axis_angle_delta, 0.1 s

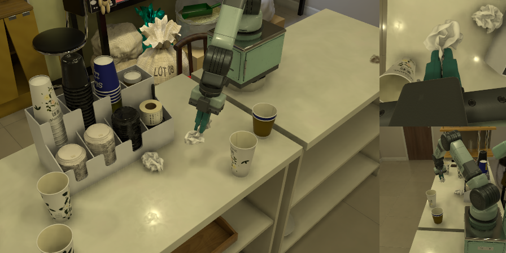R 298 -539 208, -5 -23 -97, -91 -40 14, 6. Camera 1023 -1235 1032, -58 52 -63, 67 74 0

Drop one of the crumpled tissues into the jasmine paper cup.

position: 2.6 4.9 0.6; rotation: 0.58 0.05 0.81 9.2; gripper: 0.6
